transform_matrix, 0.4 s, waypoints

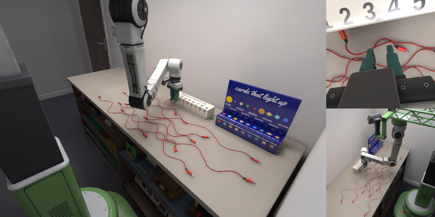R 675 102 81, 1 0 -100, 1 -100 0, 25. Base. Camera -31 -606 576, 57 66 -50, 76 -65 0
matrix: 1.000 0.009 0.006 0.675 0.009 -1.000 -0.003 0.102 0.006 0.003 -1.000 0.081; gripper: 0.025
base: 0.000 0.000 0.000

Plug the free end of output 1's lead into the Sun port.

matrix: 0.976 -0.215 0.006 0.664 -0.215 -0.977 0.000 -0.048 0.006 -0.001 -1.000 0.081
